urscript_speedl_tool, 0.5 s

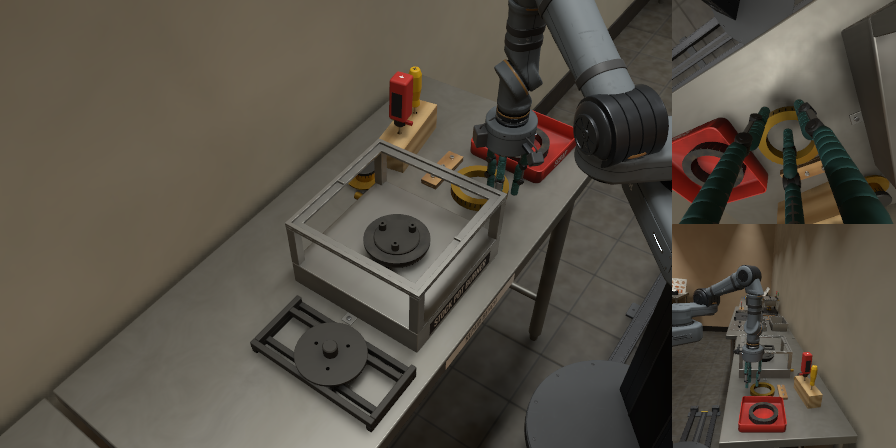R 287 1041 1081, 0 100 1, -40 1 -92, 45. Base. Camera 1087, -5 72 69, 100 7 0

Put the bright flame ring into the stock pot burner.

speedl(in_tool([0.001, 0.000, 0.047, 0.00, 0.00, 0.01]), a=5)
rq_move(165)
set_base([0.000, 0.000, 0.000])
